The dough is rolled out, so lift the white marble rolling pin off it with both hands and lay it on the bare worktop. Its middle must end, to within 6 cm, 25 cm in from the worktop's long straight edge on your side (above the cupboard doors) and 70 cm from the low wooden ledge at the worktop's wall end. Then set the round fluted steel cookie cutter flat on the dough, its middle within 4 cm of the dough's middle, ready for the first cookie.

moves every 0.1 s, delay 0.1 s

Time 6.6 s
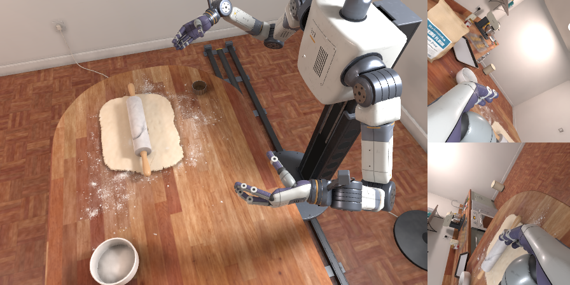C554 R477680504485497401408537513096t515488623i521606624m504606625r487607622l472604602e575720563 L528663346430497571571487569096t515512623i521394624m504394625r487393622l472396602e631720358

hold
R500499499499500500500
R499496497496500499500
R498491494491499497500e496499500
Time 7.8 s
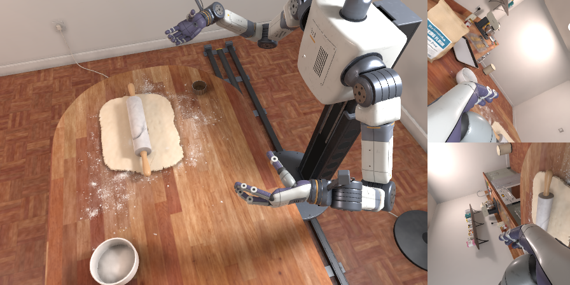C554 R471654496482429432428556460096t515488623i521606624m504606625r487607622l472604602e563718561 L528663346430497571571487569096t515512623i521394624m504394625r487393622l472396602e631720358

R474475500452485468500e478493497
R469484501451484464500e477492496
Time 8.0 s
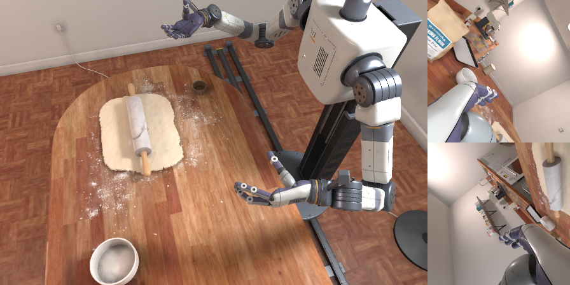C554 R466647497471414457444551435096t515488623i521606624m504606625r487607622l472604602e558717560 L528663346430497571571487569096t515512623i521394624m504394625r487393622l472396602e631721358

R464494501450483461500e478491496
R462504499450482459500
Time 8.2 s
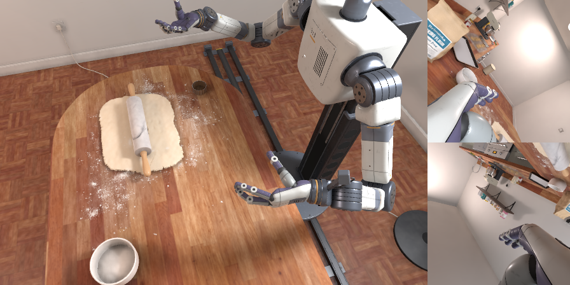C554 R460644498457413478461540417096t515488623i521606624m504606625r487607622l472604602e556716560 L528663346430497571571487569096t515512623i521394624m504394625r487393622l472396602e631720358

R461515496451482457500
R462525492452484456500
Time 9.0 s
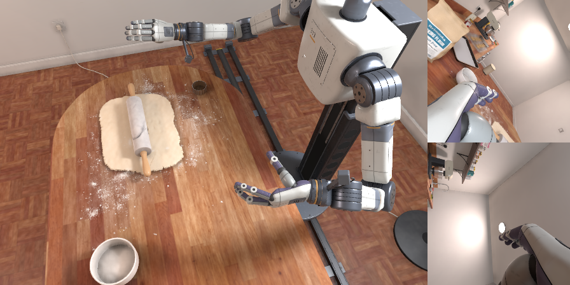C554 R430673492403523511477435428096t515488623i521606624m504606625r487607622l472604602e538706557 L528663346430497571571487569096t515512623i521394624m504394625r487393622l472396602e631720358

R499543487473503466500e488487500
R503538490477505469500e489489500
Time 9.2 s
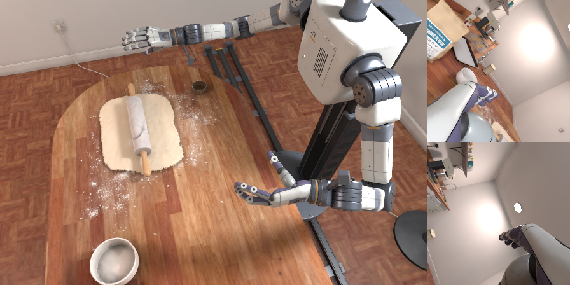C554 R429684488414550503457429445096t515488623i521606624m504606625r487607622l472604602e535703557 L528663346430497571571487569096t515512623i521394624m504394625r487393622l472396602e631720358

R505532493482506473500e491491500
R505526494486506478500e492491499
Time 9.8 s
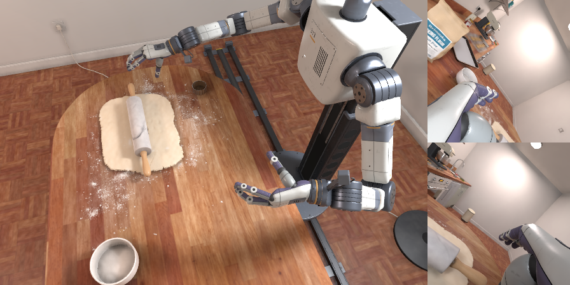C554 R433703483447584487420445476096t515488623i521606624m504606625r487607622l472604602e530698557 L528663346430497571571487569096t515512623i521394624m504394625r487393622l472396602e631720358

Re500500501
R500500499
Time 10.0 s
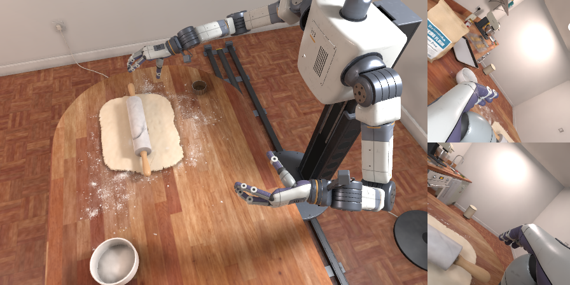C554 R433704483449585486418447477096t515488623i521606624m504606625r487607622l472604602e530698557 L528663346430497571571487569096t515512623i521394624m504394625r487393622l472396602e631720358

hold
hold
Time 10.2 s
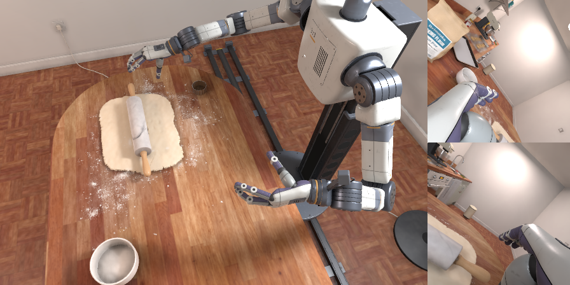C554 R433704483449585486418447477096t515488623i521606624m504606625r487607622l472604602e530698557 L528663346430497571571486569096t515512623i521394624m504394625r487393622l472396602e631720358

R500500500499500500500
Rt500508501i500493501m500492500r500492500l500494503 L498501502499500500500t500492501i500507501m500508500r500508500l500506503
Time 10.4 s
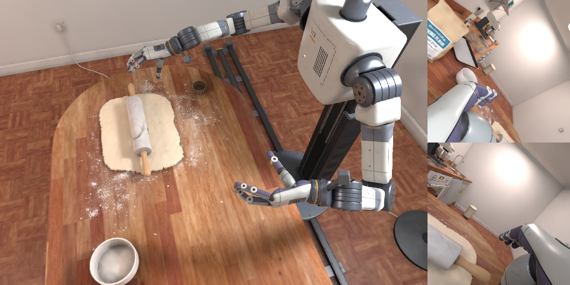C554 R433704483449585486418447477096t515488623i521606624m504606625r487607622l472604602e530698557 L528663346430497571571487569096t515512623i521394624m504394625r487393622l472396602e631720358

R500502500t500512501i500488501m500488500r500488500l500491505 L490506507495500499500t500489501i500512501m500512500r500512500l500509505
R499504500t500514501i500486501m500488500r500488500 L480512513490500498500t500486501i500514501m500512500r500512500
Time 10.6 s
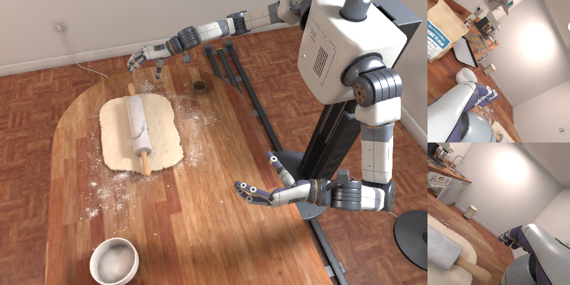C554 R433704483449585486418447478093t515493624i521601625m504602625r488602622l472601604e530698557 L527664347430498571571487570093t515507624i521399625m504399625r488398622l472399604e631720358

R498506500t500512500i500489500m500488500r500488500l501494503 L469517520484501496500t500488500i500511500m500512500r500512500l501506503
R498507500t500512500i500489500m500488500r500488500l501491503 L462521525479501495500t500488500i500511500m500512500r500512500l501509503
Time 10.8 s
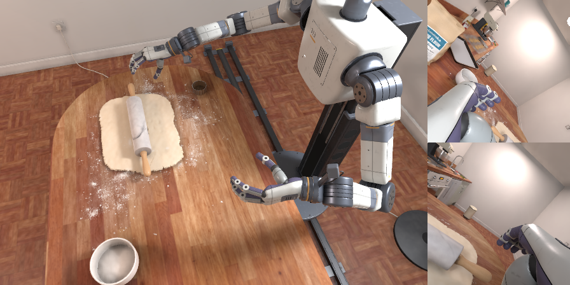C554 R433705483449585486418447478076t515502625i521591626m504594625r488594622l472596607e530698557 L522667350430506571571492570076t515499625i521409626m504407625r488406622l472404607e630720357

R498508499t500502500i500501500m500499500r500494500 L460522526476500495500t500497500i500500499m500501500r500506500
R498508499t500515499i500493500m500497500r500495500l500493501 L460522527475500495500t501484499i500507500m500504500r500505500l500508501
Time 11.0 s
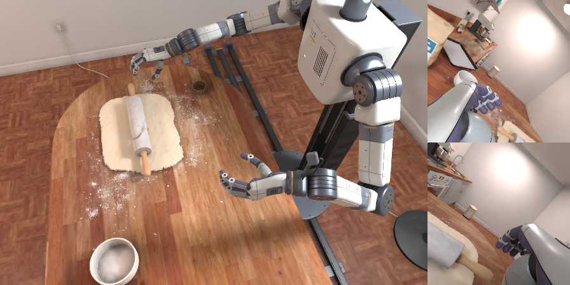C554 R433706483449585486418447478062t515509624i521585626m504586625r488586622l473589609e531699556 L513672356431520570571502570062t515492624i521415626m504414625r488414622l473411609e627719354

R498507500t500501500i500500499r500497500l499498499 L462521526475500495500t500499500i500501500m500501500r500503500l499502499
R498507500t501517498i500490499m500493499l499500499 L462522526474500494500t501483498i500511500m500507499r500503500
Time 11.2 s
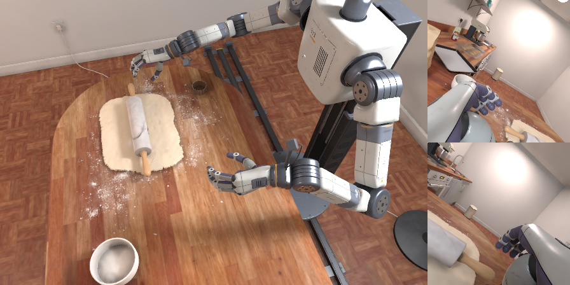C554 R432708483449585486418447478054t515515624i521583625m504586625r488583622l473583611e531700556 L503679362432538563572515568054t516484624i521417625m504415625r488417622l473417611e618717351

R498507500t500497500i500498500m500496500l499502498 L463521526474500494500t499503500i500502500m500504500l500502499
R498507500l499501499 L463520526474501495500l500499499
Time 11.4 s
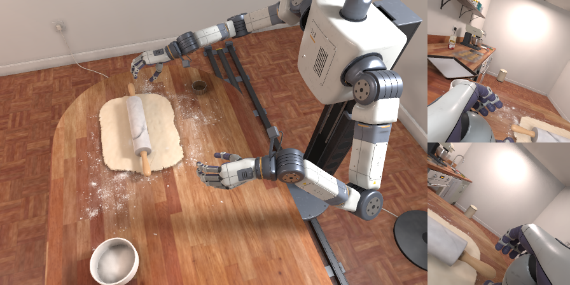C554 R432710482449585486418447478047t516519624i521580625m504583625r488582622l473583610e531700555 L497683366434549557572522565046t516480624i521421625m504418625r488418622l473417610e615716350

R498507500 L463521526474501495500i500497500
R498507499 L463522526475500495500
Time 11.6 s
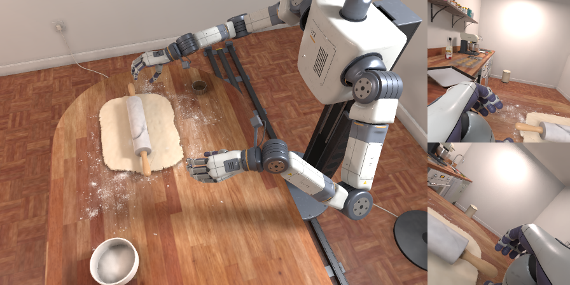C554 R431711483449585486418447478052t515514624i521581625m504582625r488582622l472584609e531701555 L489688372436562546574532559052t515486624i521420625m504419625r488418622l473417609e606716350

R498507499 L463523526475500495500
R498507499 L462525525474500494500
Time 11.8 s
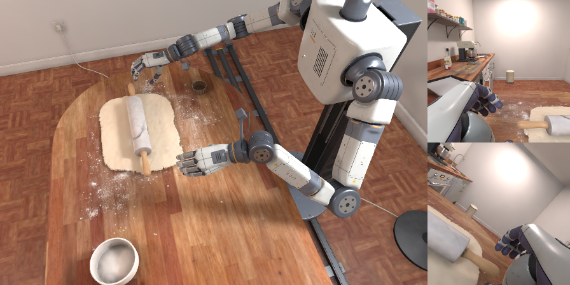C554 R431713482449585486418447478053t515512624i521581625m504582625r488582622l472584609e531701555 L482693377439571534575539553054t515487624i521419625m504419625r488418622l473416609e598716353

R498507499 L462528524474500494500
R497507499 L461530522475501495500
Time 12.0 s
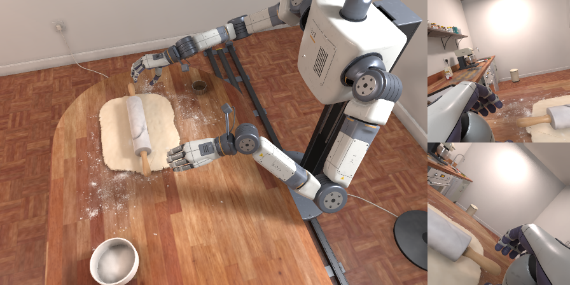C554 R431714482449585486418447478054t515512624i521581625m504582625r488582622l472584609e532702554 L474699382442579520577545544054t515487624i521419625m504419625r488418622l473416609e589715356

R497507500 L461534519476501495500
R497506500 L464534514478500496500
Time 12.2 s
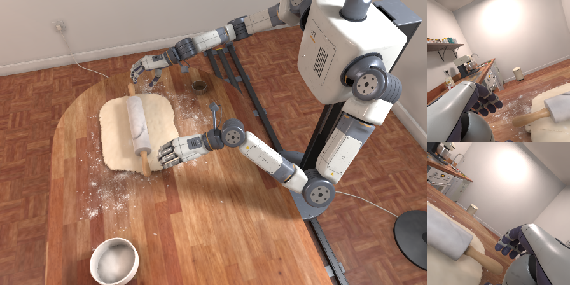C554 R430716482449585486418447478054t515512624i521581625m504582625r488582622l472584609e532702553 L465705386445584505579550535054t515487624i521419625m504419625r488418622l473416609e582715361

R498505499 L472531508483500497500
R498504499 L482524503489500498500
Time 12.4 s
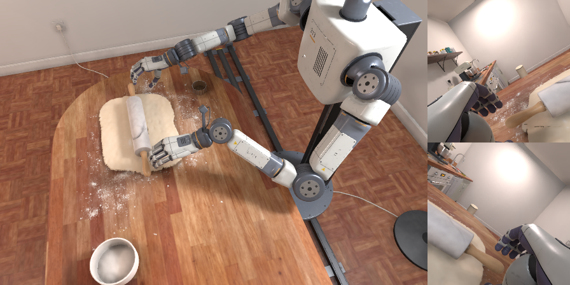C554 R429717482449585486418447478054t515512624i521581625m504582625r488582622l472584609e532703553 L458713388448585492581552527054t515487624i521419625m504419625r488418622l473416609e576714365

L492513500495500499500
L498504499
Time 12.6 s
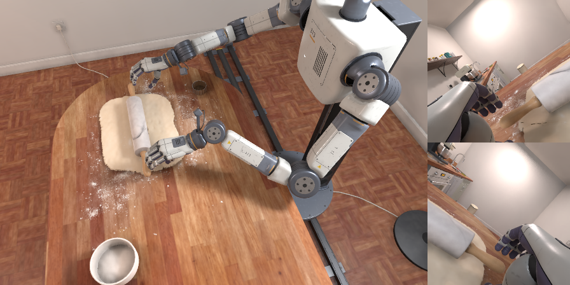C554 R429718482449585486418447478054t515512624i521581625m504582625r488582622l472584609e532703552 L455717388449585486582553523054t515487624i521419625m504419625r488418622l473416609e573714368

hold
L500500500500500500500
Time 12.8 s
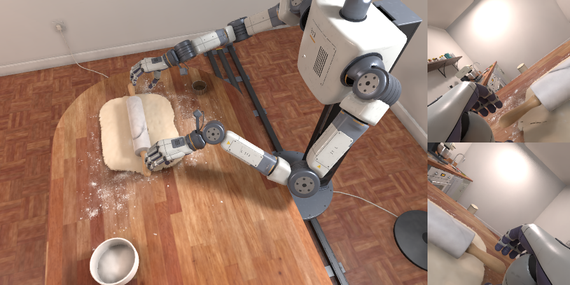C554 R429718482449585486418447478054t515512624i521581625m504582625r488582622l472584609e532703552 L455718388449585486582553523054t515487624i521419625m504419625r488418622l473416609e573714369

R499498501t500505500i500495500m500495500r500495500l500494500 L499498501t500495500i500505500m500505500r500505500l500506500
R495492502 L495492502
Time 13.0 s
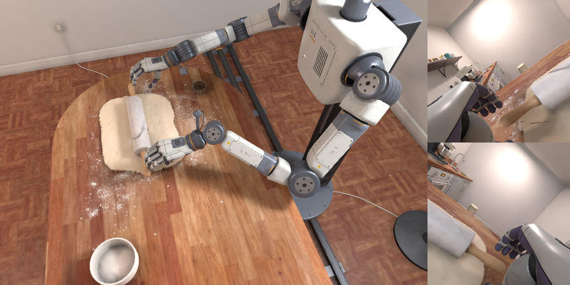C554 R429717482449585486418447478052t515513624i521580626m504580625r488581622l472582609e532703552 L455717388449585486582553523052t515486624i521420625m504420625r488419622l473418609e572714369

R489490502t500505500i500495500m500495500r500495500l500494500 L490491503t500495500i500505500m500505500r500505500l500506500
R481500500500499501500t500504500i500496500m500495500r500495500l500496500 L483501501t500496500i500505500m500505500r500505500l500504500
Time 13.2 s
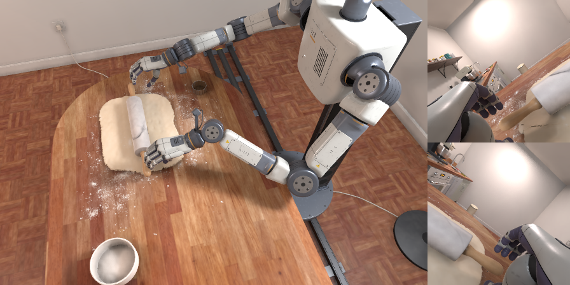C554 R428715482449585486418447478045t515516624i521576626m504577625r488578622l472579609e531703552 L453715389449585486582553523045t515483624i521423625m504423625r488422622l473422609e572714369

R478514498t500504500 L479515498t500499500i500501500m500501500
R479523496t500506499i500496499m500498499 L479523496t501487498i500507499m500504499
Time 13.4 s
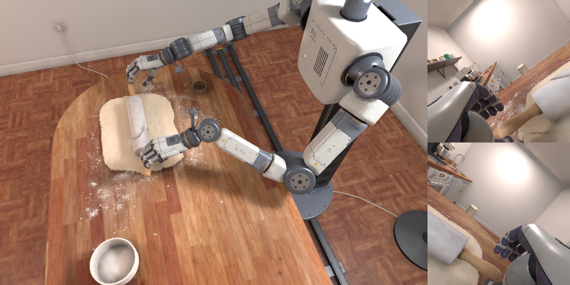C554 R423716482449585485419447477040t515519624i521574626m504574625r488575622l472576609e529701551 L450717389449585486582553523040t515481624i521426625m504426625r488425622l473424609e569713370

R482526495t499500500i500499500m500499500 L483525495t500499500i500502500m500501500
R488521496t500505500i500497500m500498500 L488521496t501489498i500507499m500504499
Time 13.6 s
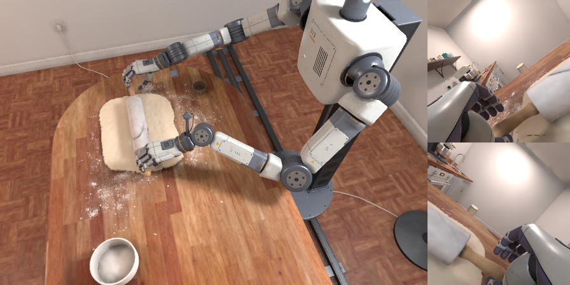C554 R419722481449585485419447477035t515522624i521572625m504573625r488574622l472576609e528702548 L445722388449585486582553523033t515475624i521429625m504427625r488426622l473425609e567712373

R492514498500500500500t500499500i500501500m500500501 L492514498t500504501i500498501m500499501
R496506499t500499500i500501500 Li500497500m500499500
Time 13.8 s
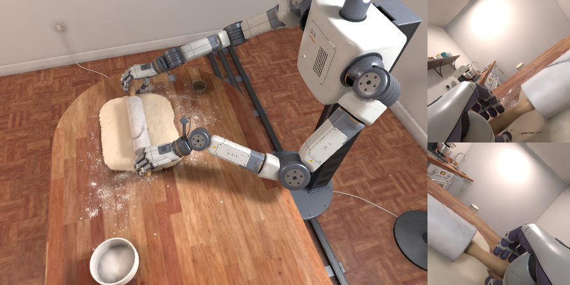C554 R416727481449585485419447477033t515523624i521571625m504572625r488574622l472575609e527704544 L442727387449585486582553523028t516473623i521431625m504429625r488426622l473425609e566712375

Rm500501500 L499501500
Lt500504500
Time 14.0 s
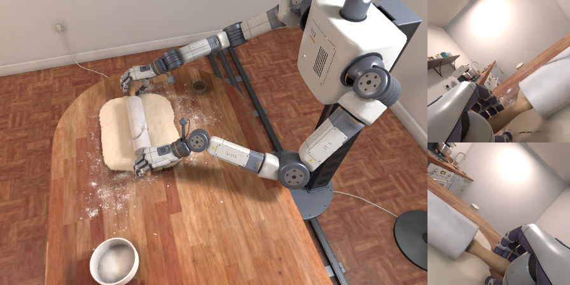C554 R416727480449585485419447477036t515522624i521572625m504573626r488574622l472575609e527704543 L442727387449585486582553523034t515476624i521428625m504427625r488426622l473425609e565712375

Lt500504500
Rt500504500i500495500m500495500r500495500l500494500 Lt500496500i500504500m500504500r500505500l500505500
Lt500496500
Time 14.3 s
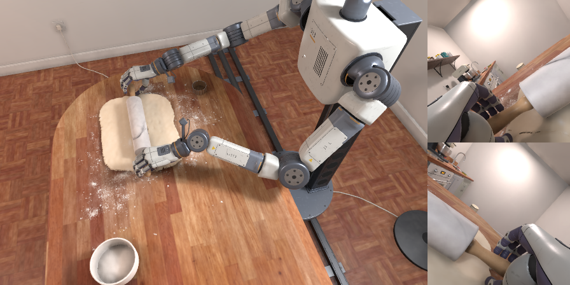C554 R416727480449585485419447477036t515521624i521573625m504573625r488574622l472575609e527704543 L442727387449585486582553523036t515478624i521427625m504427625r488426622l473425609e565712375

Rt500504500i500495500m500495500r500495500l500494500 Lt500496500i500504500m500504500r500505500l500505500
Rt500503500i500495500m500495500r500495500l500495500 Lt500496500i500504500m500504500r500505500l500505500
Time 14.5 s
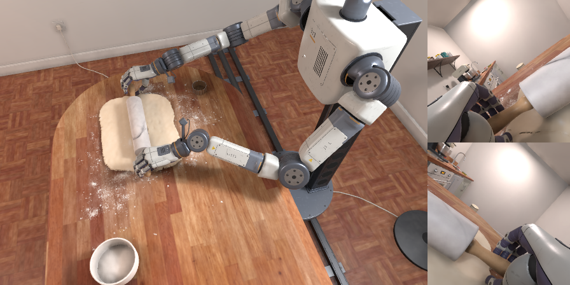C554 R416727480449585485419447477030t515524624i521569625m504569625r488570622l472571609e527704543 L442727387449585486582553523031t515475624i521430625m504430625r488430622l473429609e565712375

Rt500503500i500495500m500495500r500495500l500495500 Li500504500m500504500r500505500l500505500
Rt500503500i500495500m500495500r500495500l500495500 Lt500497500i500504500m500504500r500505500l500505500
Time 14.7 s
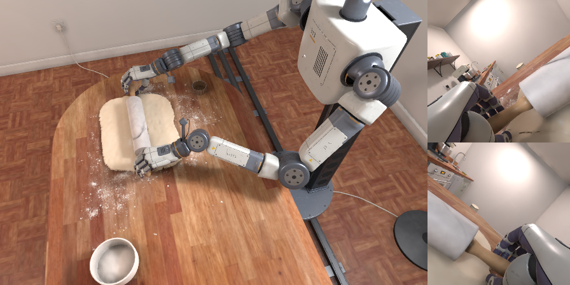C554 R416727480449585485419447477025t515526624i521566625m504567625r488567622l472568609e527704543 L442727387449585486582553523027t515474624i521432625m504432625r488433622l473431609e565712375

Rt500504500i500495500m500495500r500495500l501495500 Lt500496500i500504500m500504500r500505500l500505500
Ri500495500m500495500r500494500l500495500 Li500504500m500504500r500505500l500505500
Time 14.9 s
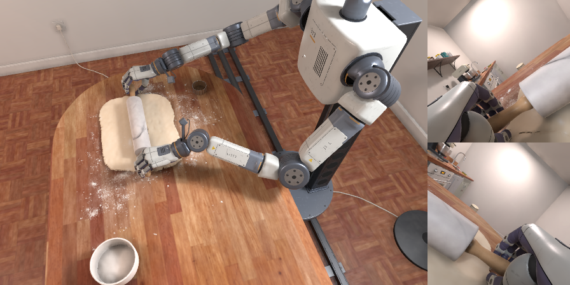C554 R416727480449585485419447477019t515528624i521562625m504563626r488564622l472564609e527704543 L442727387449585486582553523021t515471624i521435625m504435625r488437622l472435609e565712375

Rt500504500i500495500m500494500r500494500l500495500 Lt500496500i500504500m500504500r500505500l500505500
Rt500504500i500495500m500494500r500499500l500495500 Lt500496500i500504500m500504500r500506500l500505500
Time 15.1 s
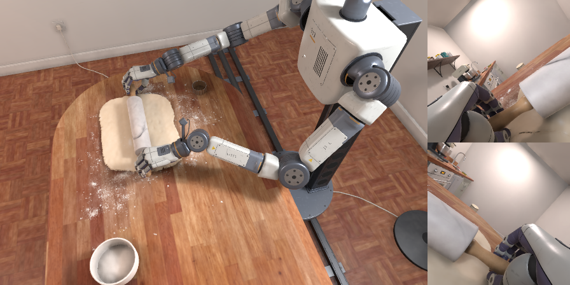C554 R416727480449585485419447477015t515530624i521560625m504561626r488561622l472561609e527704543 L442727387449585486582553523017t515469624i521437625m504437625r488439622l472438609e565712375

Rt500499500i500494500m500496499r500501499l500495500 Lt500501500i500504500m500504500r500500499l500505500
Rt500503499i500498499m500498499r500498499l500495500 Li500504500m500504500l500505500
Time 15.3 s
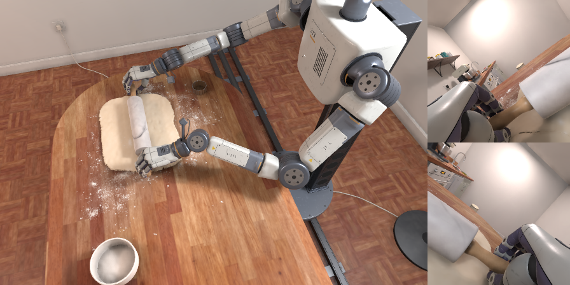C554 R416727480449585485419447477012t515530625i521557626m504558626r487559622l472558609e527704543 L442727387449585486582553523014t515469625i521440625m504440625r487441622l472441609e565712375

Rt502521493i499490496m500495497r500497499 Li500505500m500505500r500499499l500504500
Rt504537483i499483491m500491495r500496498 Li500505500m500505500
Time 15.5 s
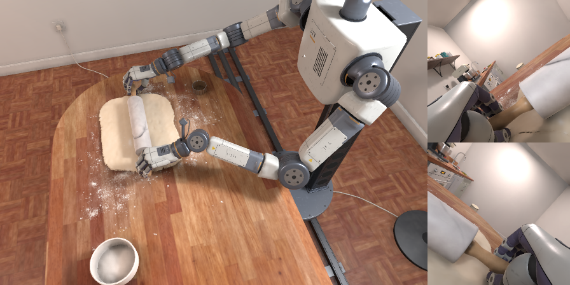C554 R416727480449585485419447477011t515529624i521555626m504556626r487560622l472555609e527704543 L442727387449585486582553523013t515470625i521442625m504442625r487441621l472444609e565712375

Rt506543477i499479489m501488494r501494498l501497499 Li500505500m500499500
Rt504535480i498479489r501494498l502496499 Lt501486497i500506498m500503499l500502500
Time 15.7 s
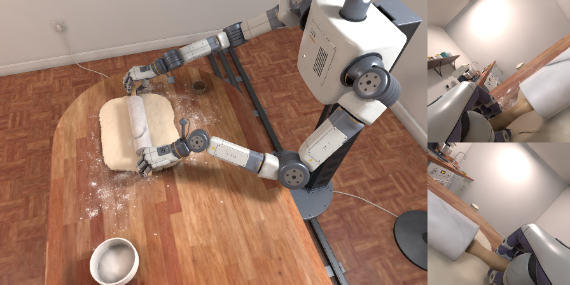C554 R416728480449585485418447477001t516537623i521554625m504554624r487558621l471554609e527704543 L442727387449585486582553523012t515471625i521445626m504445626r487440621l472446609e565712375

Rt503528484i497479489r500498500l501498499 Lt503468488i499514493m500508496r500503499
Rt504528484i499477488m500494497r500499500l501499500 Lt505455477i498522488m501513494r501505498l500502500
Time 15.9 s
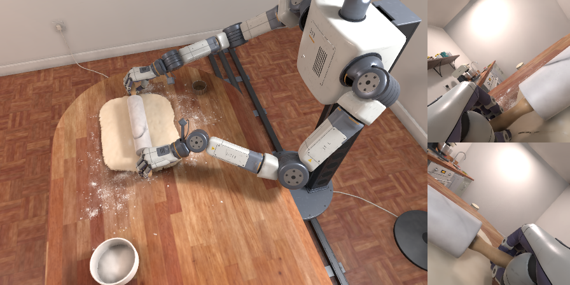C554 R415728480449585485418447477000t516544620i521552623m505548621r488553619l472552609e527704543 L442728387449585486582553523011t516471625i521446626m504444625r487440621l472447609e565712375

Rt504529484r500499500 Lt505456476i498523488m501513494
Lm501509495
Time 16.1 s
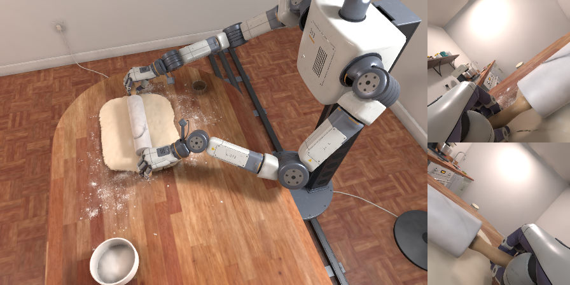C554 R415728480449585485418447477000t516543620i521552623m505548621r488553620l472552609e527704543 L442729387450585486582552523000t516463623i521448624m504449624r488443620l472448609e566713375

Rt504530483m500494497r500498500l501499500 L503493500t504467480m500505497r500501500l501501500
Ri499477489 Lr500501500
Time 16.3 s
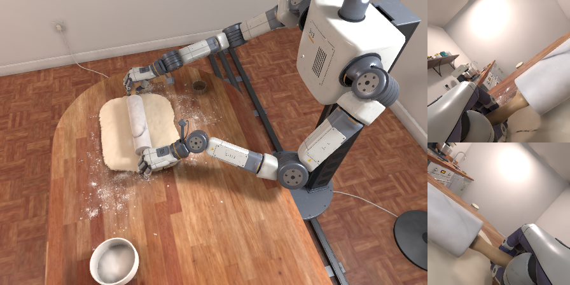C554 R415728480449585485418447477000t516543621i520552623m505547621r488552620l472551609e527704543 L441729387449585486582553523000t516458621i521448624m505453622r488445619l472449609e565713375

hold
R503493501r500498499l501498499 L503493500
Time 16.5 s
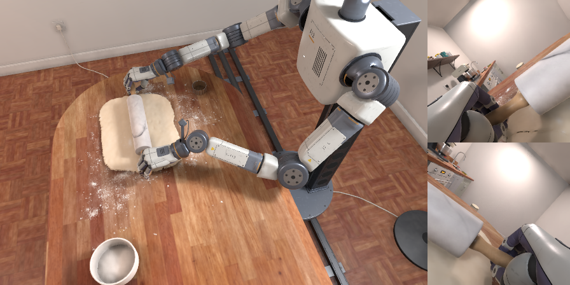C554 R415728480449585485418447477000t516543621i520552624m504547621r488552620l472551609e527704543 L441728387449585486582553523000t516458621i520448624m505453622r488446620l472449609e566713375

R503487501e497493506 L503487500
R503480501 L504479499e497493492
